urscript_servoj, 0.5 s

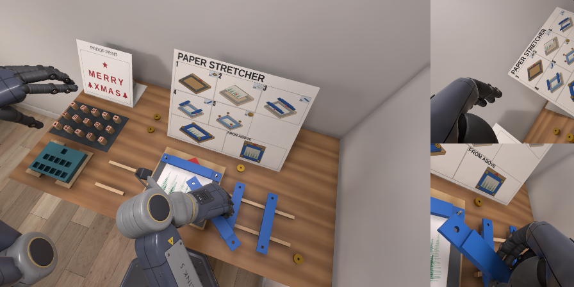R joints -51 7 4 102 -42 -109 62, 359 -81 917, -12 -19 -97, 84 -54 0, 26, tips 15 26 124, 21 67 125, 4 67 125, -12 63 121, -27 64 109. L joints 25 12 26 124 58 -99 -56, 415 303 1103, 49 -9 -87, -74 48 -47, 96, tips 15 12 123, 21 -106 124, 4 -106 125, -13 -107 122, -28 -104 102. Torso joints 685. Base. Camera 261 -104 1470, 45 12 -88, 33 -94 4
servoj([-0.8854, 0.1252, 0.0628, 1.7788, -0.7301, -1.8994, 1.0763]) # right
rq_move(187) # right
set_thumb([0.015, 0.026, 0.124]) # right
set_index([0.021, 0.067, 0.125]) # right
set_middle([0.004, 0.067, 0.125]) # right
set_ring([-0.012, 0.063, 0.121]) # right
set_little([-0.027, 0.064, 0.109]) # right
servoj([0.4435, 0.2093, 0.4495, 2.1630, 1.0109, -1.7310, -0.9762]) # left
rq_move(0) # left
set_thumb([0.015, 0.012, 0.123]) # left
set_index([0.021, -0.106, 0.124]) # left
set_middle([0.004, -0.106, 0.125]) # left
set_ring([-0.013, -0.107, 0.122]) # left
set_little([-0.028, -0.104, 0.102]) # left
set_torso([0.685])
set_base([0.000, 0.000, 0.0000])

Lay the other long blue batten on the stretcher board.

servoj([-0.9870, 0.1380, -0.0598, 1.6911, -0.6863, -1.7438, 1.0104]) # right
rq_move(226) # right
set_thumb([0.015, 0.037, 0.121]) # right
set_index([0.021, 0.062, 0.124]) # right
set_middle([0.004, 0.062, 0.124]) # right
